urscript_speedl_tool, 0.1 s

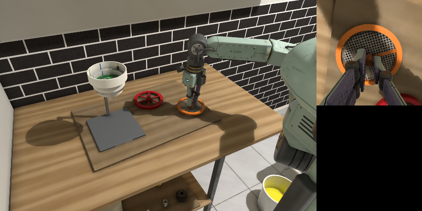R 141 562 769, 0 100 0, -71 0 -70, 11. Base. Camera 1403, 0 61 80, 100 0 0

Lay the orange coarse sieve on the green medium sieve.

speedl(in_tool([-0.021, 0.059, -0.234, 0.00, -0.01, 0.84]), a=5)
rq_move(254)
set_base([0.000, 0.000, 0.00])
